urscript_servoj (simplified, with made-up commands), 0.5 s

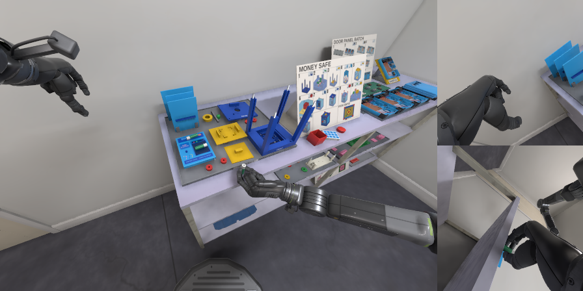R joints 62 65 -91 119 -140 -22 106, 449 -91 25, 87 50 -1, -50 87 -1, 10, tips 15 34 124, 23 59 126, 6 59 125, -10 40 61, -21 40 55. L joints 101 67 -56 119 59 -99 59, 500 347 274, 25 9 -97, -91 -32 -26, 39, tips 15 -10 125, 15 -84 126, 6 -44 74, -10 -40 66, -22 -39 60. Torso joints 189. Base. Head 0 38. Camera 155 0 472, 68 0 -73, 0 -100 0
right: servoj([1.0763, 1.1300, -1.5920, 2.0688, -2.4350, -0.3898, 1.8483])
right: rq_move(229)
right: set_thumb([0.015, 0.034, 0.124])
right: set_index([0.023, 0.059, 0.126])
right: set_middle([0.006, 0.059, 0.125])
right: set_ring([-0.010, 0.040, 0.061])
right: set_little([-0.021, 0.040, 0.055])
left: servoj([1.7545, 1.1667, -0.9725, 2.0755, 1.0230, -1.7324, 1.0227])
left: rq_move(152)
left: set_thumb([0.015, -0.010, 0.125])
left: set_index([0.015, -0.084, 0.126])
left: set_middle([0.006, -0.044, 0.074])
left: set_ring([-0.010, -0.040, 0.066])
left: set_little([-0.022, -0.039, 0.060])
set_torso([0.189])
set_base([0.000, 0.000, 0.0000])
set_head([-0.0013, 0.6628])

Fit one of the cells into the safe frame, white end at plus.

right: servoj([1.1234, 1.1304, -1.5871, 2.0877, -2.4255, -0.3555, 1.8817])
right: rq_move(255)
right: set_thumb([0.016, 0.042, 0.121])
right: set_index([0.023, 0.054, 0.124])
right: set_middle([0.006, 0.054, 0.123])
right: set_ring([-0.010, 0.041, 0.057])
right: set_little([-0.021, 0.041, 0.052])
left: rq_move(153)
left: set_index([0.015, -0.084, 0.125])
left: set_little([-0.021, -0.039, 0.060])
set_base([0.000, 0.000, 0.0001])
